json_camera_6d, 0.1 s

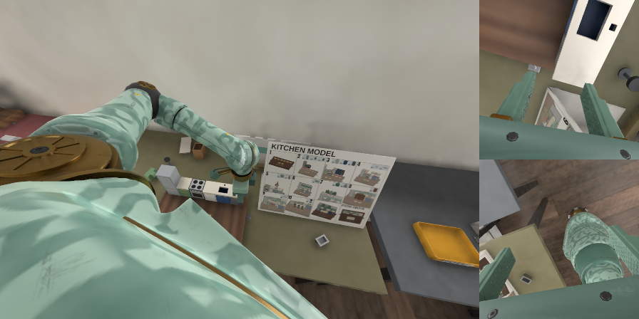R 507 331 198, 0 64 77, -31 73 -61, 110. L 6 121 592, 0 64 77, 9 -77 64, 54. Base. Head 39 50. Camera 667, 0 -64 -77
{"right": {"position": [0.507, 0.331, 0.198], "rotation": [0.950, 0.239, -0.199, -0.311, 0.731, -0.607], "gripper": 0.110}, "left": {"position": [0.006, 0.121, 0.592], "rotation": [-0.996, -0.069, 0.054, 0.088, -0.766, 0.637], "gripper": 0.054}, "base": [0.000, 0.000, 0.000], "head": [0.687, 0.879]}

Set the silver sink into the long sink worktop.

{"right": {"position": [0.507, 0.332, 0.198], "rotation": [0.950, 0.240, -0.198, -0.311, 0.732, -0.606], "gripper": 0.110}, "left": {"position": [0.068, 0.147, 0.578], "rotation": [-1.000, 0.004, -0.008, -0.008, -0.769, 0.639], "gripper": 0.049}, "base": [0.000, 0.000, 0.000], "head": [0.687, 0.878]}
